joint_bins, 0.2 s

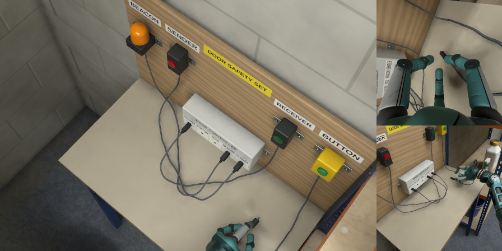R joints 42 24 83 85 -47 106, 634 -263 53, 84 9 -54, -54 -5 -84, 27, tips 0 -22 152, 18 11 152, -19 11 152. Torso joints 589. Camera 343 -395 1363, 26 32 -91, 76 -65 -1

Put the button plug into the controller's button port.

127 129 124 130 130 124 46 128 128 128 128 128 128 128 128 128 128
